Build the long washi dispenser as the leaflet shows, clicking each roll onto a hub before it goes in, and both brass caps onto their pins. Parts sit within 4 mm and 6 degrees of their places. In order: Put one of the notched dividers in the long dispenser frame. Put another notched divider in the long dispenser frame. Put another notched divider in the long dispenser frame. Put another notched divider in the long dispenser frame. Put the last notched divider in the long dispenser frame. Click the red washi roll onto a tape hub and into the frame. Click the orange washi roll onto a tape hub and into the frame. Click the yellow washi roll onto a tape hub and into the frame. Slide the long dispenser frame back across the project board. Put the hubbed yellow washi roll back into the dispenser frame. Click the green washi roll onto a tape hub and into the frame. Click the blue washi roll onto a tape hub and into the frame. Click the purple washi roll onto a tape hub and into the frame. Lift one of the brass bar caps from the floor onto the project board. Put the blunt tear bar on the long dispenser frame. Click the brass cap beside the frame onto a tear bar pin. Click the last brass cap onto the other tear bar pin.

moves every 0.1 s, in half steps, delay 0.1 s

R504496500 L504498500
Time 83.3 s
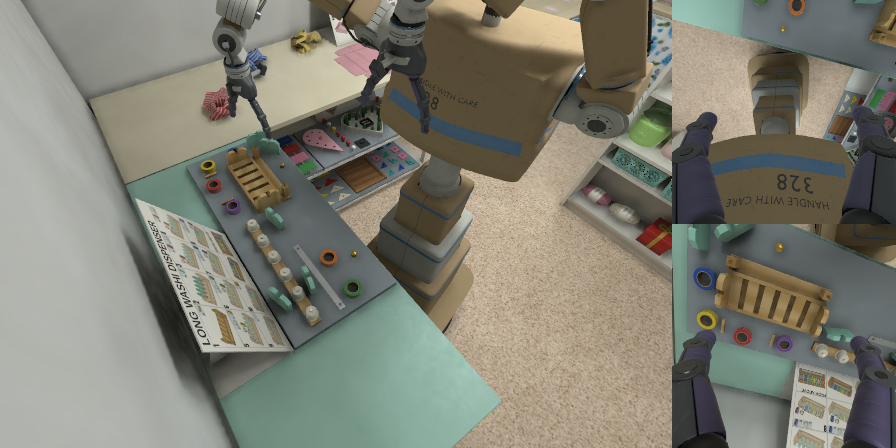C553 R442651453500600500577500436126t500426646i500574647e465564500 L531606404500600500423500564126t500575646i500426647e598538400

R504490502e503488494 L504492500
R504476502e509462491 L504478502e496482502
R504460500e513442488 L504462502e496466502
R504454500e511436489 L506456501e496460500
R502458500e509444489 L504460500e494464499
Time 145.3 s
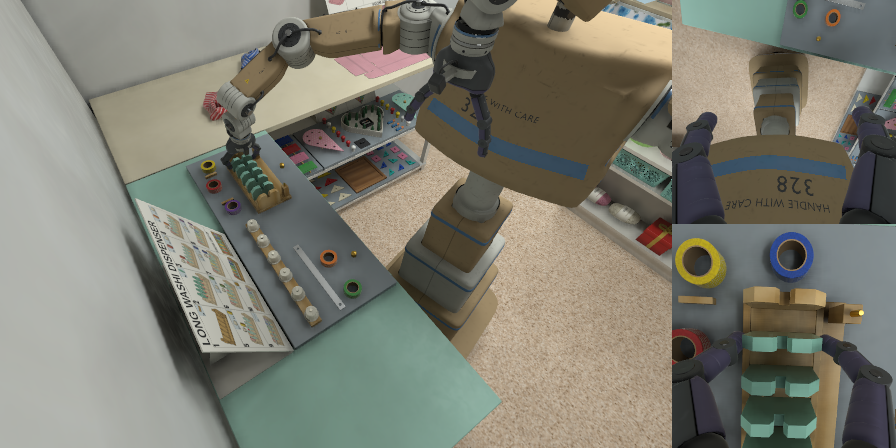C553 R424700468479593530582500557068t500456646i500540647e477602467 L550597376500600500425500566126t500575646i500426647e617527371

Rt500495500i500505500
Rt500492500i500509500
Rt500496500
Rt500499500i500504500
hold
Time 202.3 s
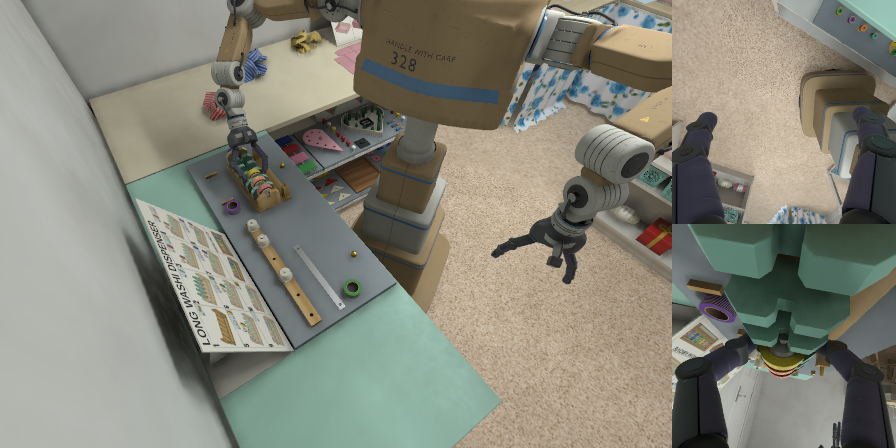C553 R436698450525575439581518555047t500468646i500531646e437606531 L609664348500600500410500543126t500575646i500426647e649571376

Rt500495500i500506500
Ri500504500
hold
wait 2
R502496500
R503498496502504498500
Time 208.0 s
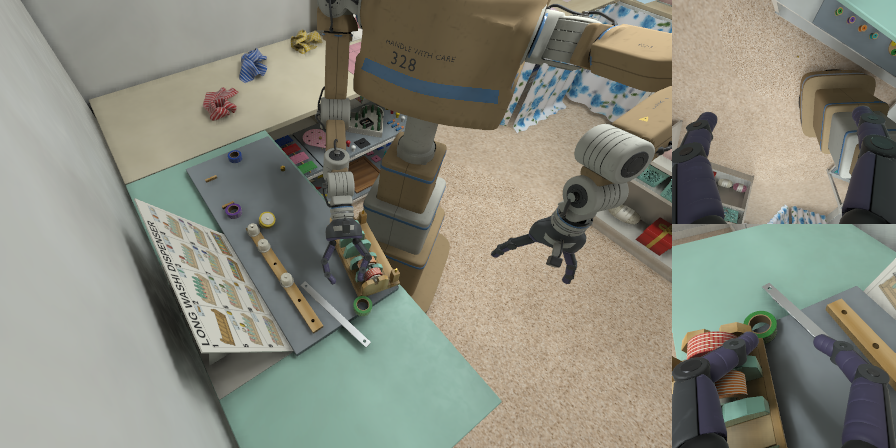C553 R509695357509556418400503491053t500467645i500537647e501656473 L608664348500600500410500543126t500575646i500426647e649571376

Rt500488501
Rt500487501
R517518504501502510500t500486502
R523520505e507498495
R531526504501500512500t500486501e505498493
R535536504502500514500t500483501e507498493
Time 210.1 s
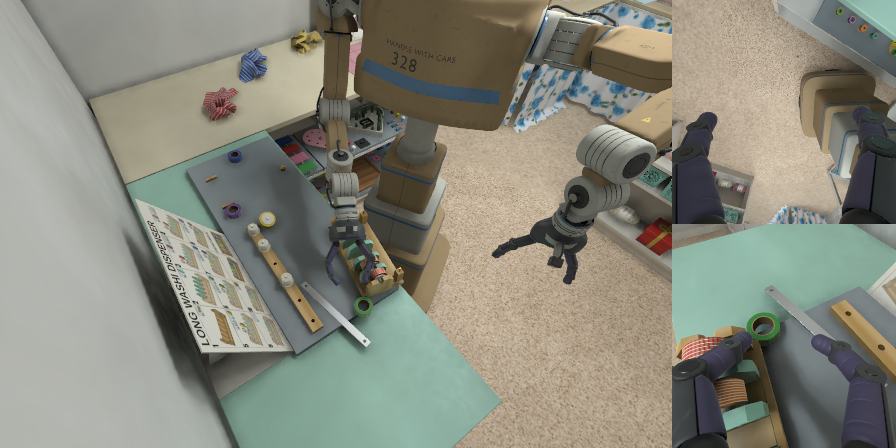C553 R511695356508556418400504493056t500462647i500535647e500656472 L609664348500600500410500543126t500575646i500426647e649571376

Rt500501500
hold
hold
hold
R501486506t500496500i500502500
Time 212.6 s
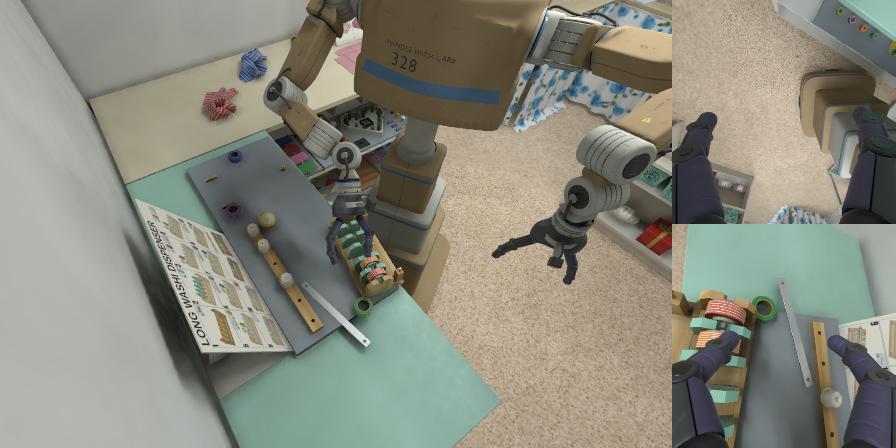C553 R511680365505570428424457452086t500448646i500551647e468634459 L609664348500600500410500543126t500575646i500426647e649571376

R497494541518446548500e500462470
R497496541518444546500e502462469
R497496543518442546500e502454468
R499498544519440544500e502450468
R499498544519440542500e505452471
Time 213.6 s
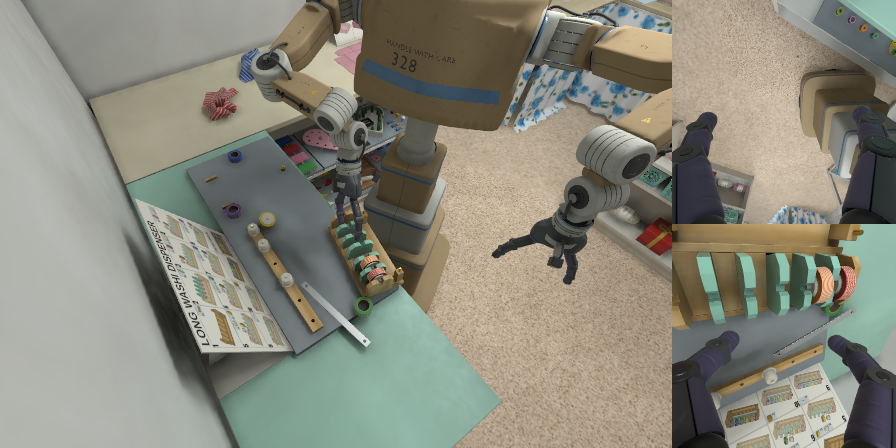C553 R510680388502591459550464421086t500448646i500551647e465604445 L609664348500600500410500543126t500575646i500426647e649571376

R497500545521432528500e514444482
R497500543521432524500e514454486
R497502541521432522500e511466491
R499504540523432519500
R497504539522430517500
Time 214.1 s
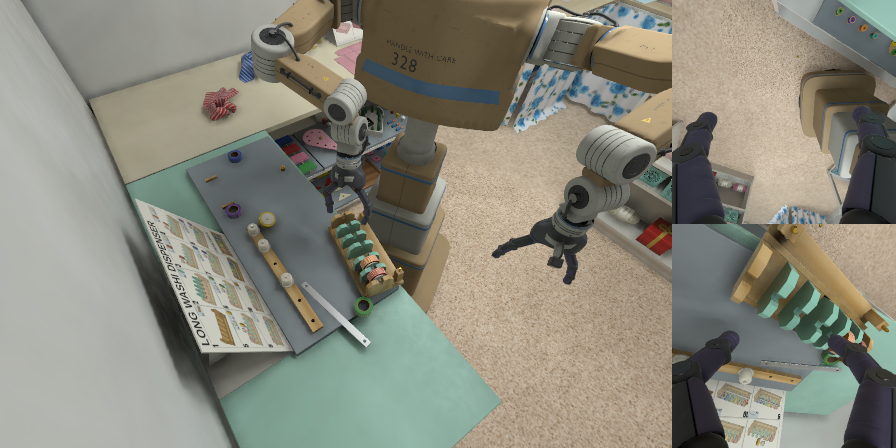C553 R509681398500597475590489457086t500448646i500551647e467595442 L609664348500600500410500543126t500575646i500426647e649571376

R496506537522432513500
R498506534519432510500
R498508531519436508500
R497510525517444506500
R498512516513458505500
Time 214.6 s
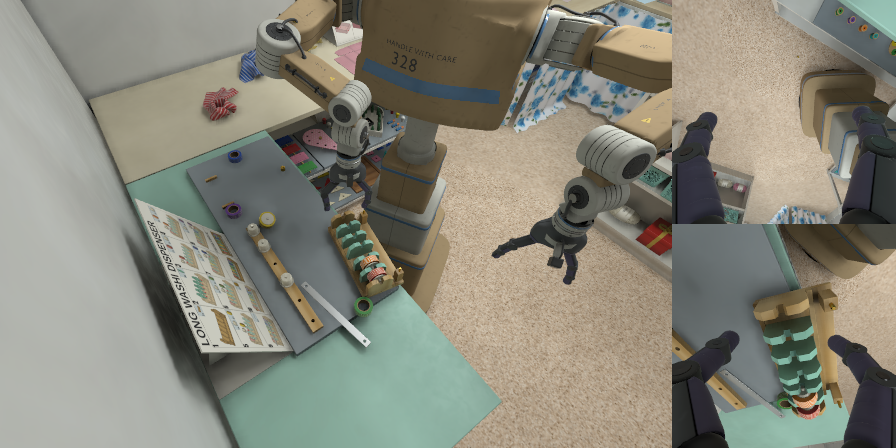C553 R508683408498600494597503523086t500448646i500551647e471592440 L609664348500600500410500543126t500575646i500426647e649571376

R499510512508472503500
R499506508504486502500
R498500504
hold
hold
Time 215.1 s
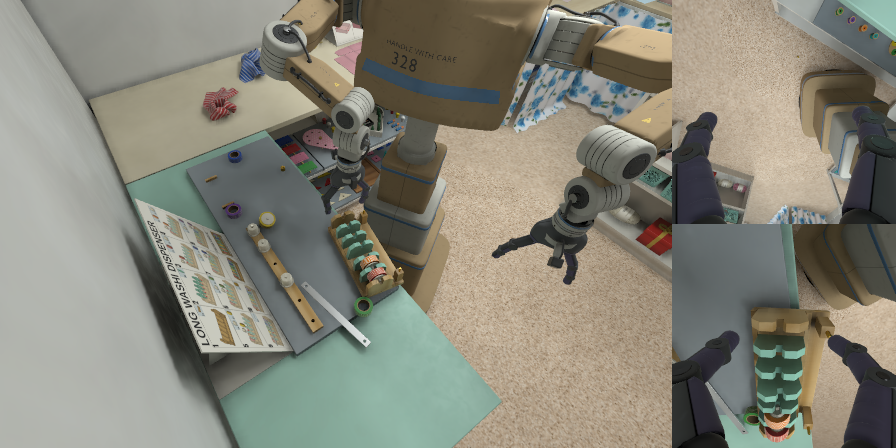C553 R508686409497600499591503540086t500448646i500551647e473592439 L609664348500600500410500543126t500575646i500426647e649571376

hold
hold
R498498504
R497498506
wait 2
Rt500499500i500501500
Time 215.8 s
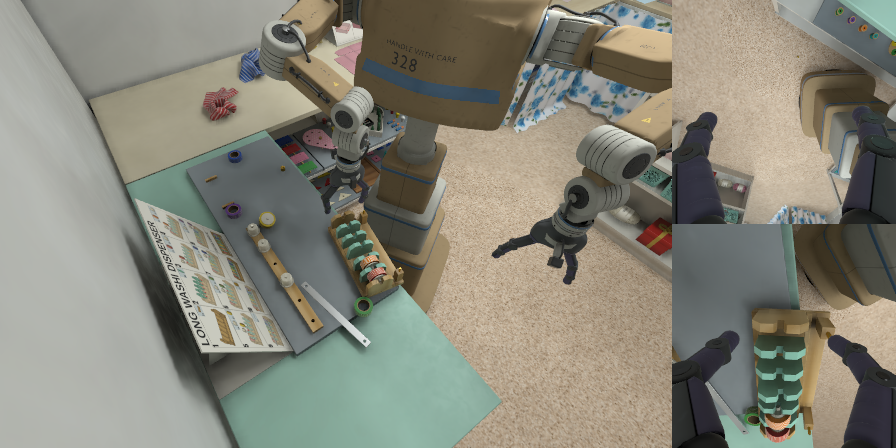C553 R508686410497600499591503540086t500448646i500551647e473592439 L609664348500600500410500543126t500575646i500426647e649571376

Rt500487500i500513500
R502496502500502498500t500484500i500518500
R504496503500504498500
R504496503500506498500t500492499
R506500503500506498500
R508502503500506498500
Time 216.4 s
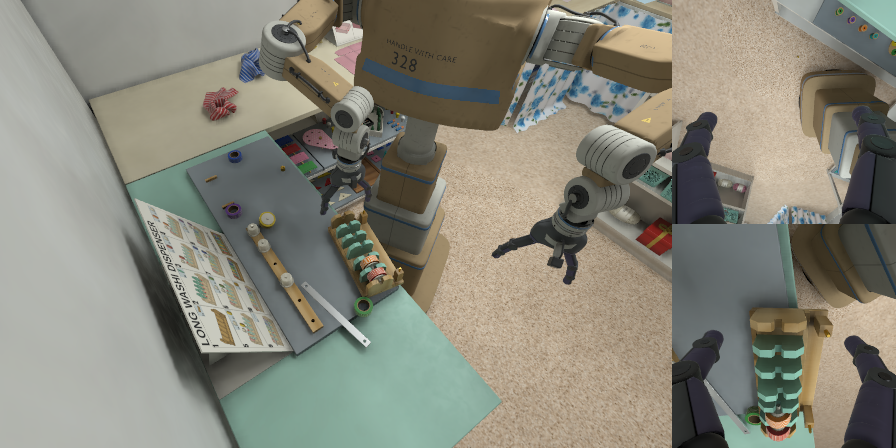C553 R509685409498600499593502538120t500432646i500568647e472592439 L609664348500600500410500543126t500575646i500426647e649571376

R508506503500504498500t500501500
R506506503500504498500t500501500
R504508503500504498500
R504508503500504498500
R500510504
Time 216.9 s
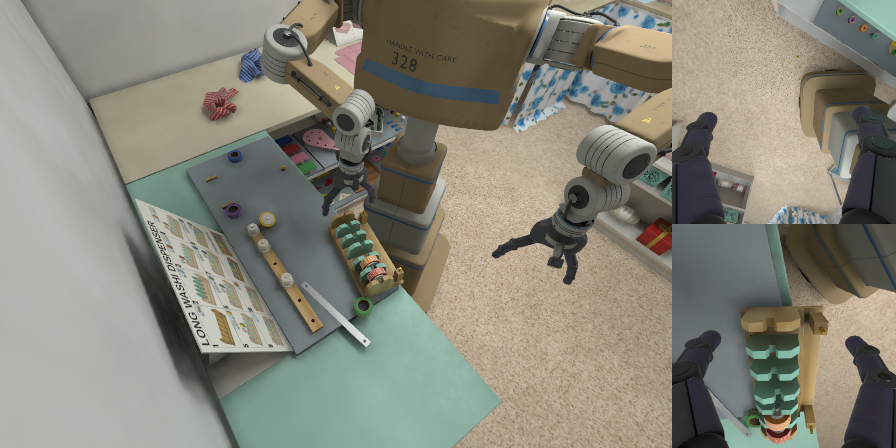C553 R511687409499600500594501534122t500431646i500569647e473594439 L609664348500600500410500543126t500575646i500426647e649571376

R500508502500502500500
R500506502
hold
R498500504
hold
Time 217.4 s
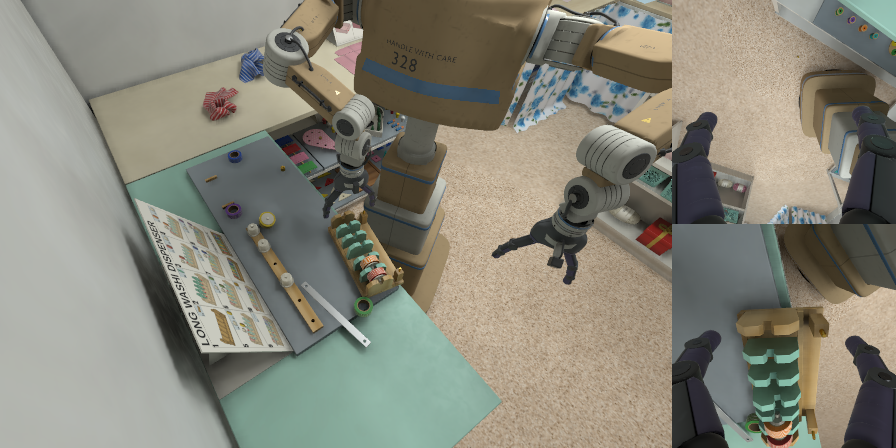C553 R511690409500600500595500532122t500431646i500569647e474596439 L609664348500600500410500543126t500575646i500426647e649571376

hold
hold
R500506502
R500518502
R500528502
R498534502
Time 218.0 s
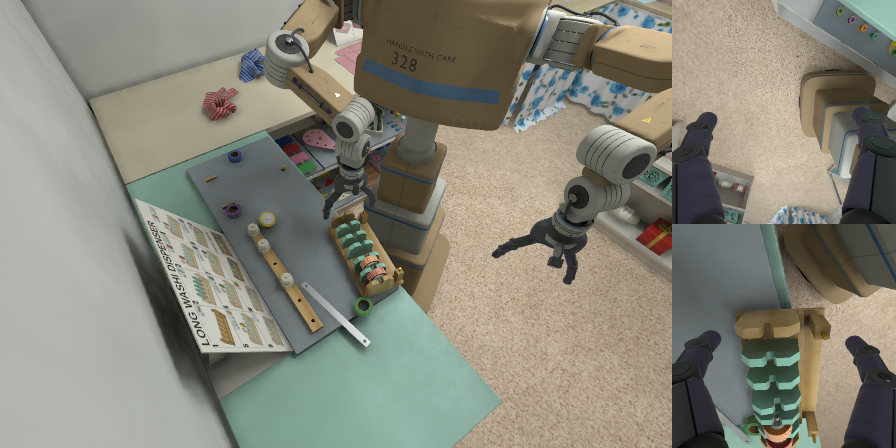C553 R511692409500600500595500532122t500431646i500569647e474597439 L609664348500600500410500543126t500575646i500426647e649571376

R498534502e510520499
R500532502t500505500i500496500e510516499
R498524504
R498516504t500504500i500496500
Rt500501501i500497501
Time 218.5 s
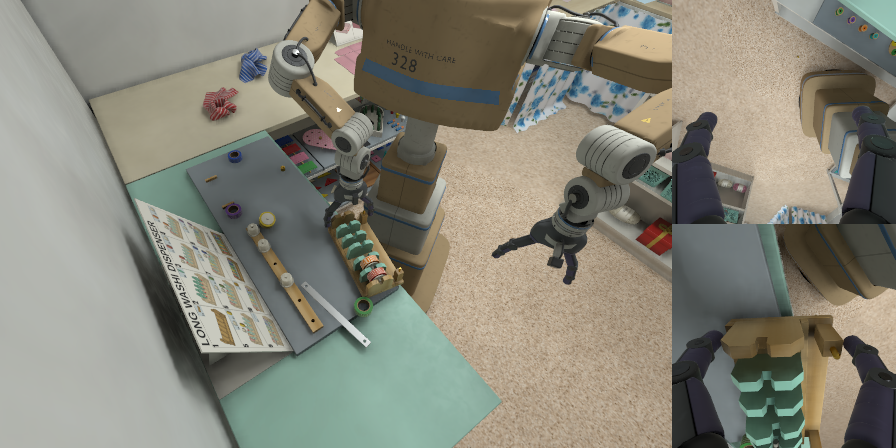C553 R511701409500600500595500532114t500435646i500566647e476602438 L609664348500600500410500543126t500575646i500426647e649571376

Rt500508502i500486502
Rt500501501i500495501
Rt500506501i500489501
Rt500514501i500477501
Rt500520501i500469500
Ri500469500
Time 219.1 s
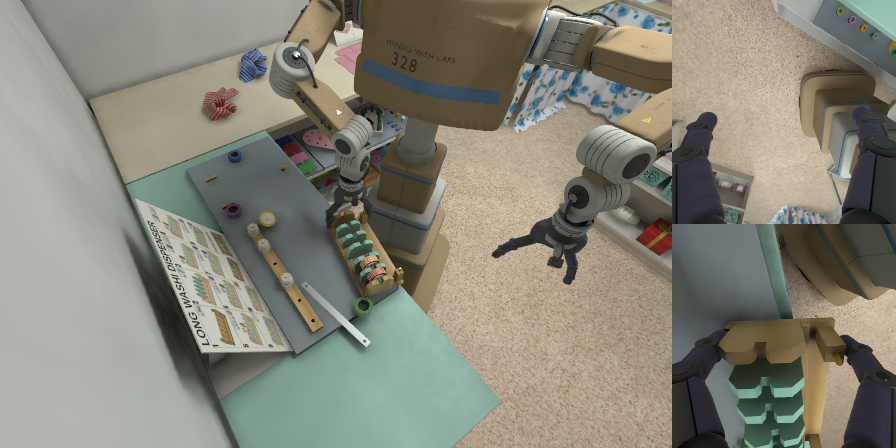C553 R511702409500600500595500532103t500439647i500559648e477603438 L609664348500600500410500543126t500575646i500426647e649571376

Rt500521501i500466499
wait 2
R491496507500496500500
R479494511500494500500
R470494516500492500500
R466496518500490500500
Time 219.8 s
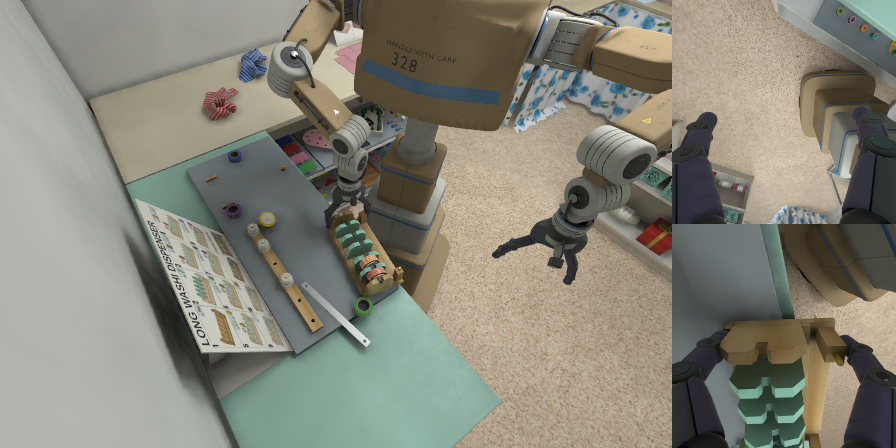C553 R510702410500600500594500535103t500441647i500560648e475603439 L609664348500600500410500543126t500575646i500426647e649571376

R460496523500488502500
R453494526500486502500
R441494529500484500500
R435496530500482500500
R431496533500482502500
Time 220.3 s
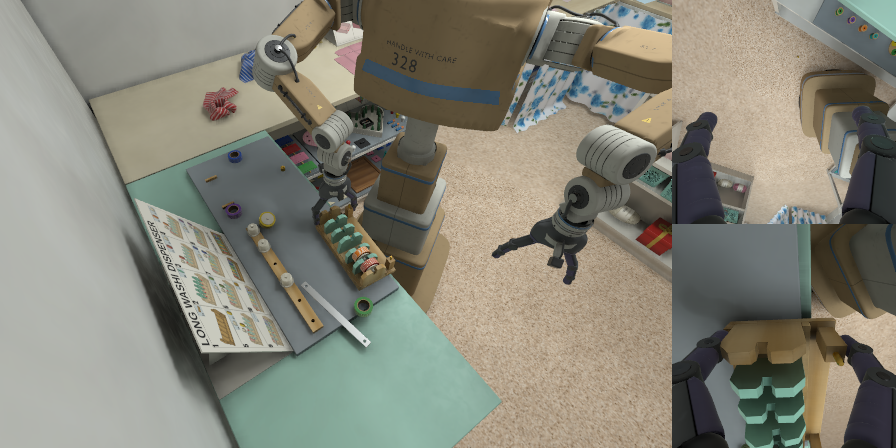C553 R499702415500600500589500545103t500441647i500560648e465601444 L609664348500600500410500543126t500575646i500426647e649571376

R430494535500484502500
R430494535500484500500e452480536
R432496535500486500500
R432496536500488502500
R432496538500488502500
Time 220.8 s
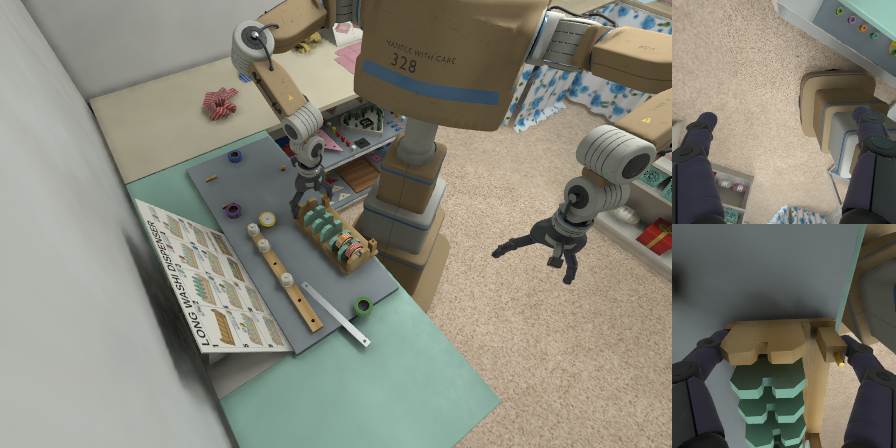C553 R483702422501600499581500559103t500441647i500560648e453598453 L609664348500600500410500543126t500575646i500426647e649571377

R433496542500490500500
R433496544500492502500e458504555
R433496548500494502500
R437496548
R439496548500498502500
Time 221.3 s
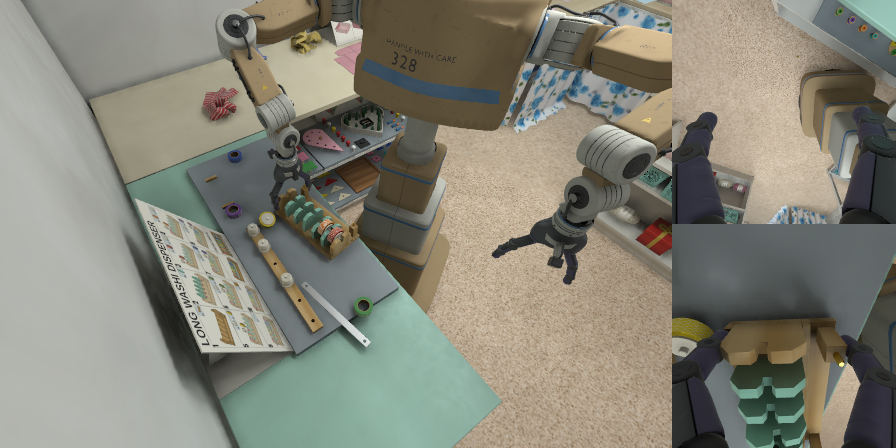C553 R466702432500600499576500565103t500441647i500560648e442597467 L609664348500600500410500543126t500575646i500426647e649571376

R440496550500498502500
R440496552e473506562
R440496554
R442496553
R444496555
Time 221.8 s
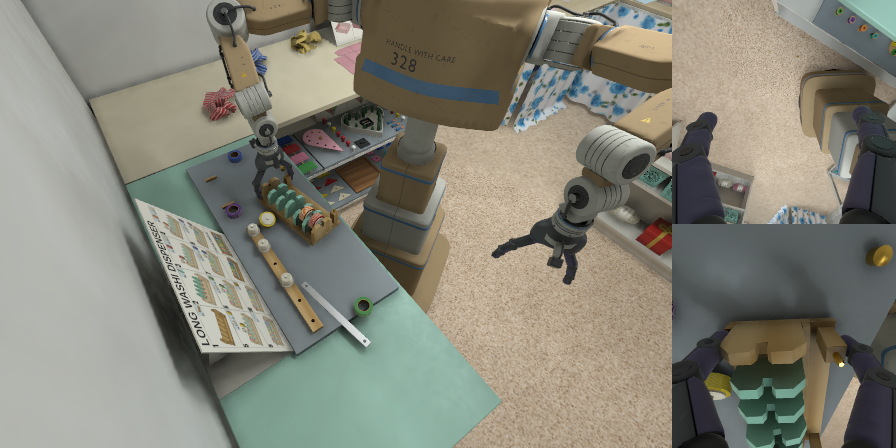C553 R452702444500600499574500567103t500441647i500560648e434597483 L609664348500600500410500543126t500575646i500426647e649571376

R446496555
R446496557e489504562
R447496559500504502500
R449496561
R451496560500504502500
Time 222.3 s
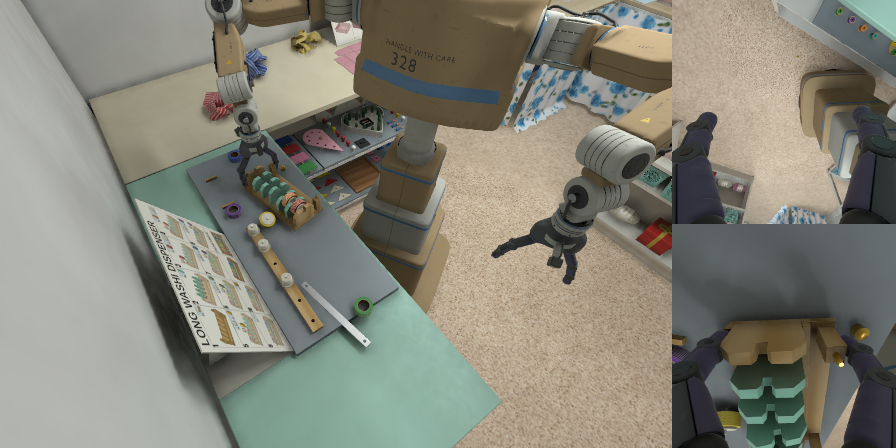C553 R438702458500600499575500566103t500441647i500560648e431597500 L609664348500600500410500543126t500575646i500426647e649571376

R453496560500504502500
R456496556500504502500
R462496551500504502500
R469496542500504502500
R478498533t500515501i500473501
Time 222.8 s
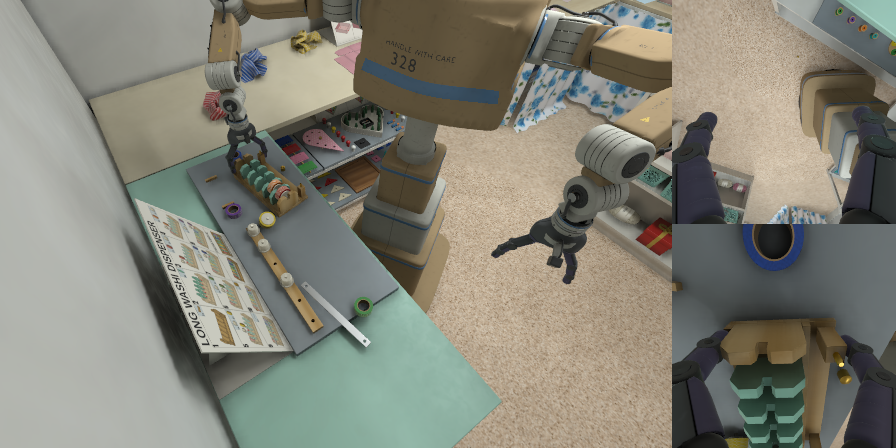C553 R428702471500600499577500564103t500441647i500560648e431596513 L609664348500600500410500543126t500575646i500426647e649571376

R488498518500502500500t500505500i500491501
Rt500499500i500501500
Rt500497500i500503500
Rt500495501i500505501
Rt500493500i500507500
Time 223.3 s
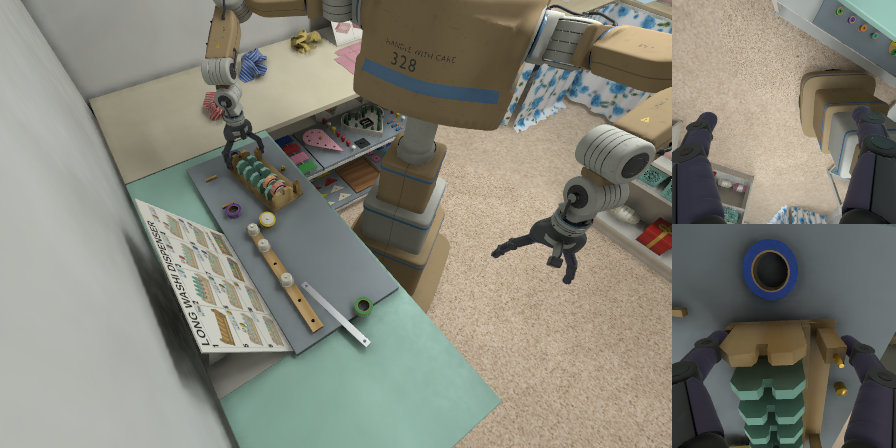C553 R424702475500600500578500563109t500437647i500563647e432596516 L609664348500600500410500543126t500575646i500426647e649571376

Ri500504499
R502496502
hold
hold
hold
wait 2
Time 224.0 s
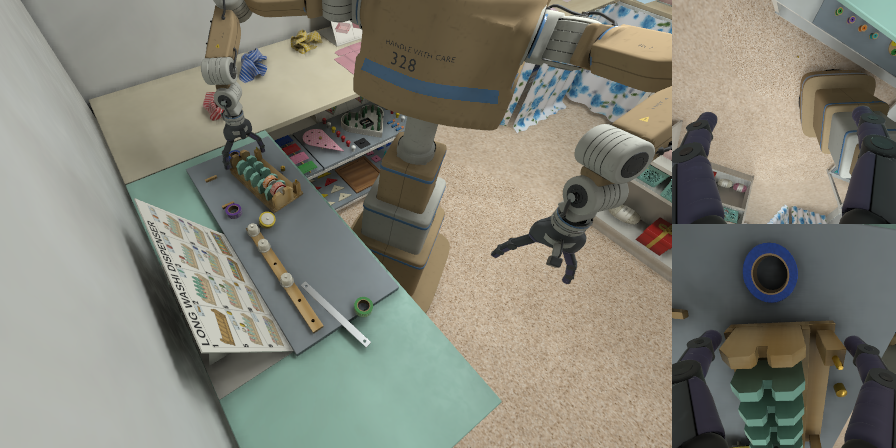C553 R424702476500600499578500562120t500431647i500568647e432596516 L609664348500600500410500543126t500575646i500426647e649571376

hold
R504496500
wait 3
R502480502
R502464502
R504452502
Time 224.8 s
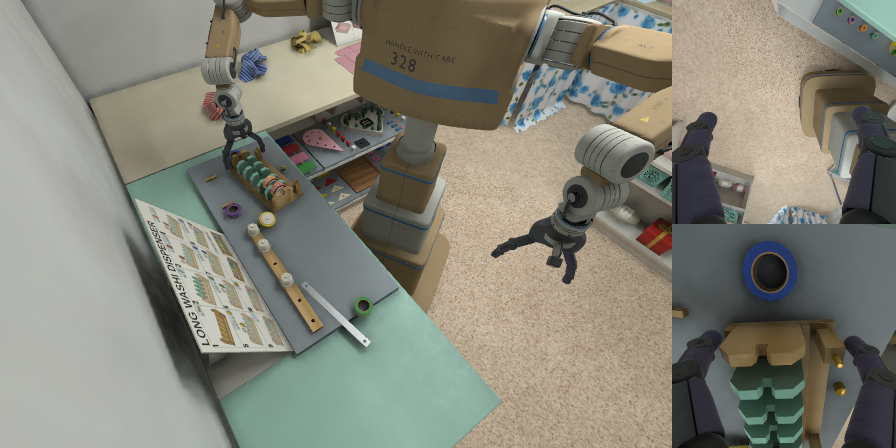C553 R424701475500600499578500563120t500431647i500568647e432595517 L608664348500600500410500543126t500575646i500426647e649571376

R504446500
R503434496
R507422489498502498500
R516412466493502495500
R525412439489502491500
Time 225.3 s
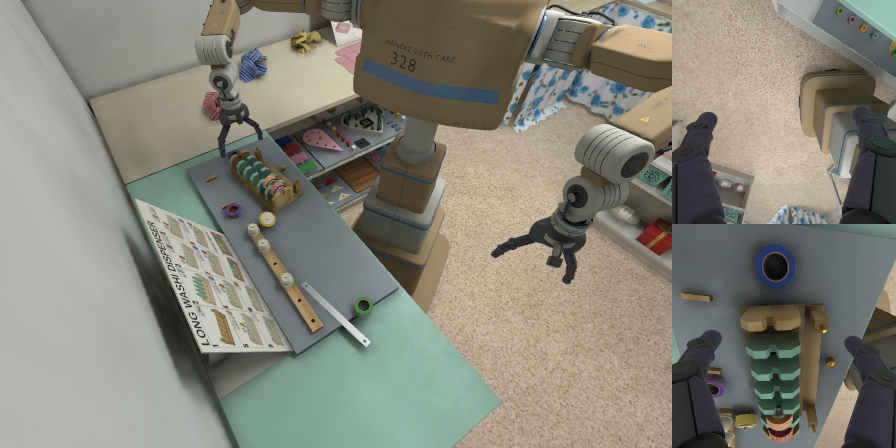C553 R425685474500600498578501562120t500431647i500568647e433592523 L609664348500600500410500543126t500575646i500426647e649571376

R534424415486504488500
R540440400484504486500e493474444
R542454396484504486500
R542460396484504488500
R542470400484506486500
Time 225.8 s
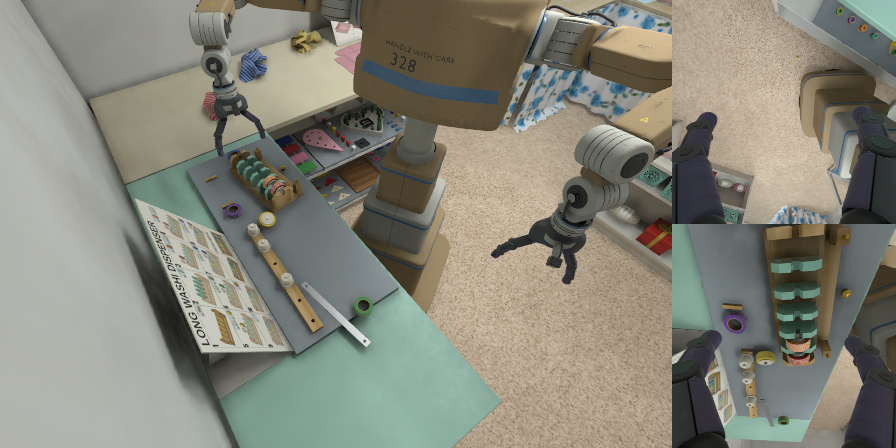C553 R433668451510598485580501559120t500431647i500568647e431586513 L609664348500600500410500543126t500575646i500426647e649572376

R539478409482504488500
R528492432485504490500
R519502457489502491500
R510504481493502495500
R503500496
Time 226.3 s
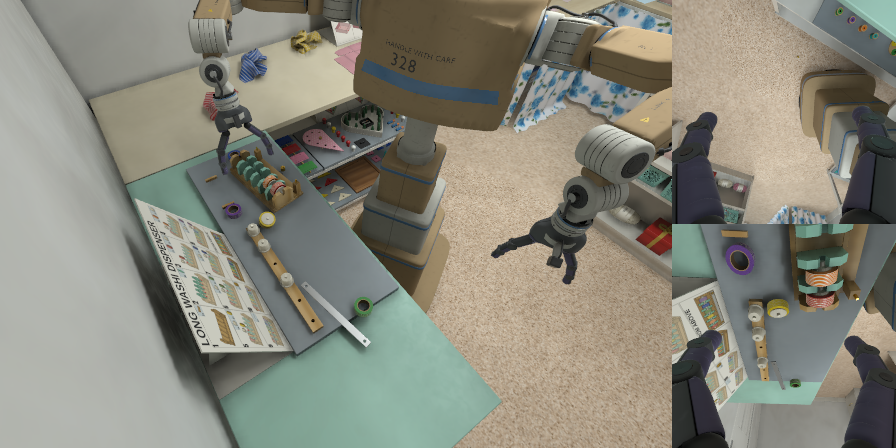C553 R441664430519594473583500556120t500431647i500568647e431585502 L609664348500600500410500544126t500575646i500426647e649571376

hold
hold
B500498495
B499493483
B497486467
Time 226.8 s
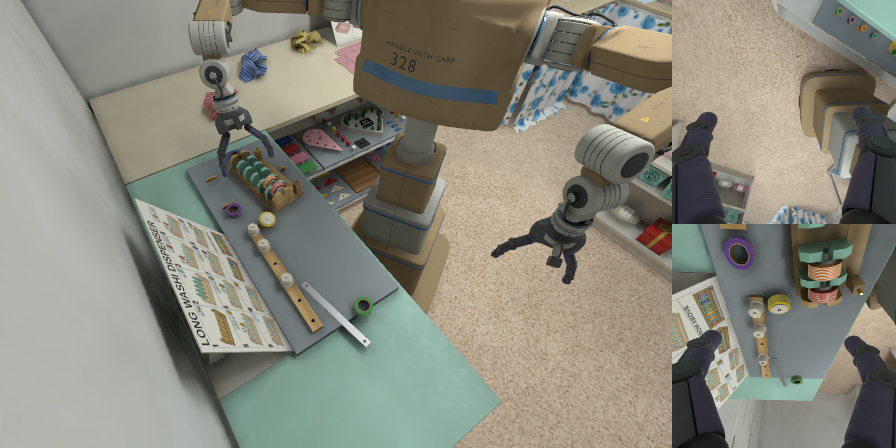C553 R441664430519594472583500556120t500431647i500568647e431586503 L608664348500600500410500544126t500575646i500426647e648571376

B495480451
B494475440
B493472434
B493473436
B494476442
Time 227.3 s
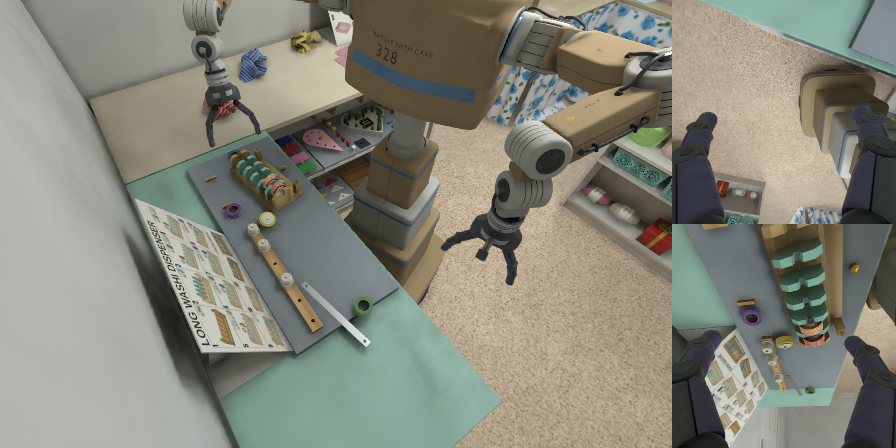C553 R426665461514594469592500540120t500431647i500568647e429586535 L575664351500600500420500559126t500575646i500426647e620571371

B495481455
B497488471
B499494486
B501494485
B501489472
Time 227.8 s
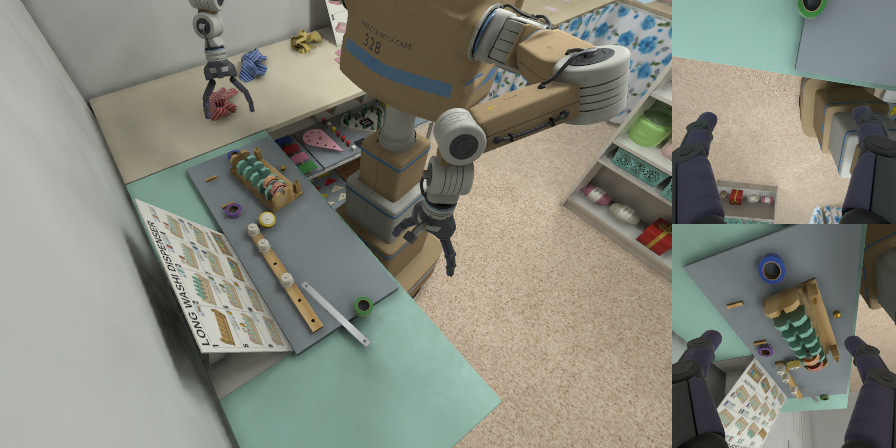C553 R418664487509594467596500526120t500431647i500568647e431586560 L550664357500600500429500570126t500575646i500426647e598572370

B502482456
B502476444
B502473435
B502473435
B503475439
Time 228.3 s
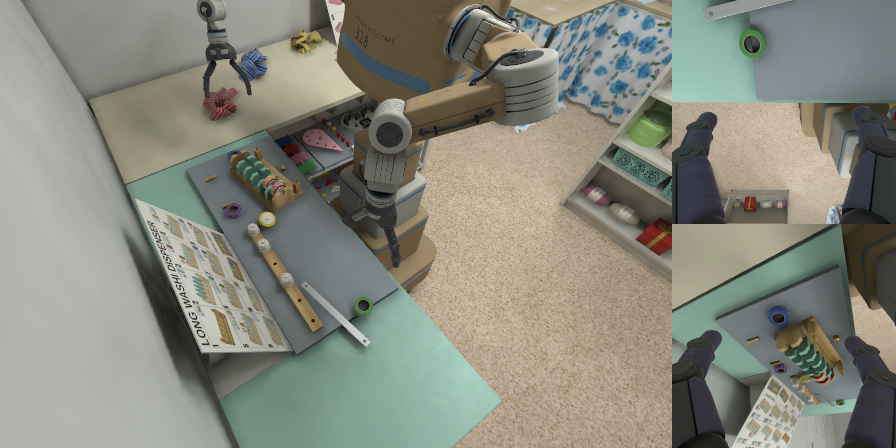C553 R411665517503594466600500509120t500431647i500568647e437586587 L519664366500600500442500581126t500575646i500426647e569571372

B502478447
B501484462
B501492480
hold
hold
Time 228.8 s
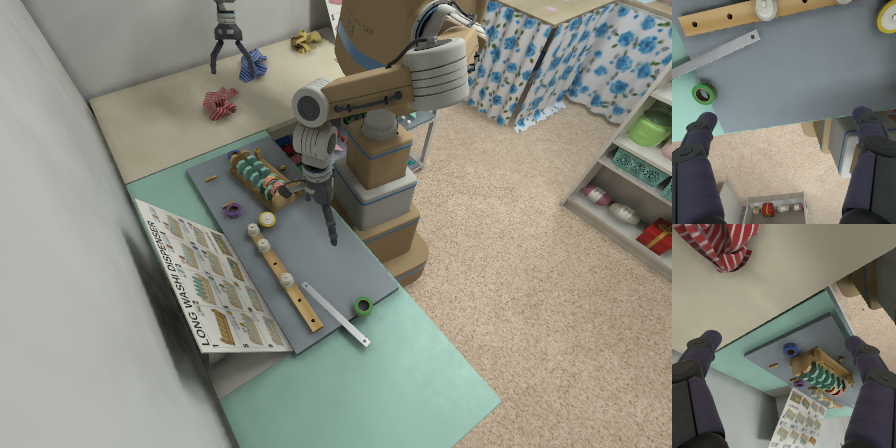C553 R410665547498594465600500493120t500431647i500568647e446586611 L492664381501600500455501590126t500575646i500426647e542571377

hold
hold
R500498504 L500506504t500498500i500502500
L502516502498498500500t500488500i500512500
L498526504496492502500t500488500i500512500
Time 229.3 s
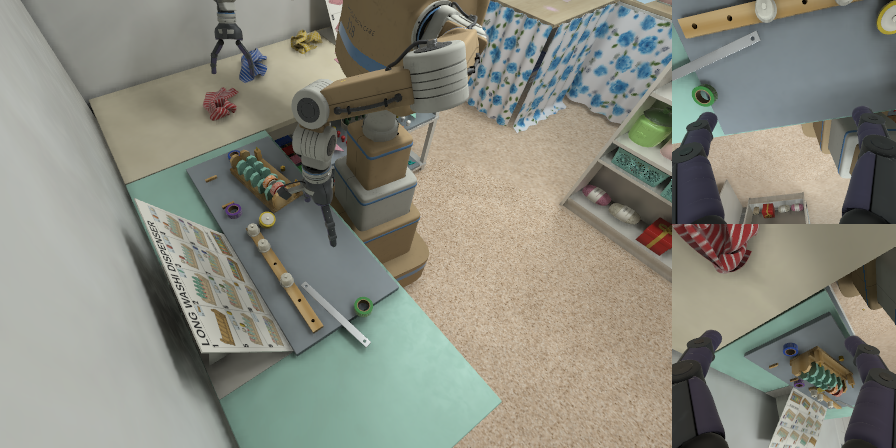C553 R410664546498594466600500493120t500431647i500568647e446586611 L492665380500600500456500590126t500574646i500427647e541572377

L493530509494486503500t500490500i500511500
L484528516493478505500t500493500i500511500
L475524523489470507500t500494500i500511500
L467518530487466510500t500495500i500511500
L462512535487464510500t500494500i500511500
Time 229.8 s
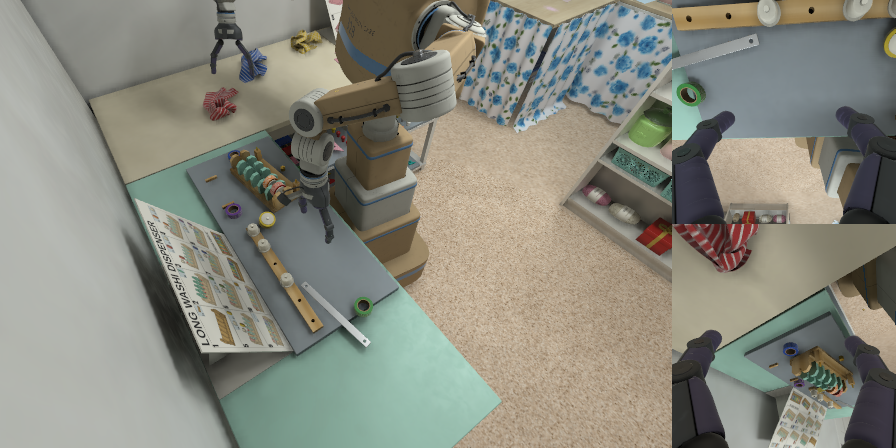C553 R410664546498594466600500493120t500431647i500568647e446586610 L488672383498600494442504581095t500558647i500446647e537576378

L460508535487464510500t500493500i500511500
L456508538487462512500t500492500i500510500
L458506537488464514500t500492500i500505500
L458506537488464516500t500492500i500503500
L458506537488466516500t500492500
